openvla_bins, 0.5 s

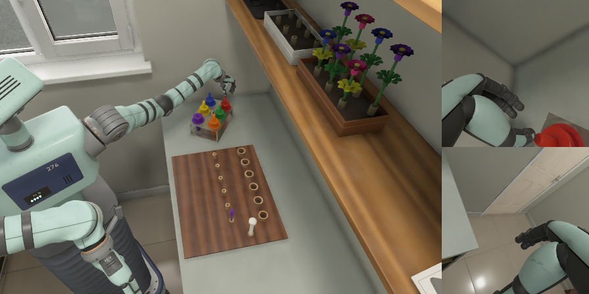R -216 315 702, -1 67 74, 66 56 -50, 81, tips 13 -10 103, 18 89 104, 3 90 105. L 39 -273 1517, 0 67 74, -75 49 -45, 25, tips 13 -20 104, 18 -58 106, 3 -58 105. Base. Camera 1096, 1 -67 -74

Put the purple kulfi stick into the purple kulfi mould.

128 128 128 128 128 128 255 128 128 128 128 128 128 128 128 128 128 154 80 128 145 147 112 128 132 128 128 124 128 128 123 128 128 128 128
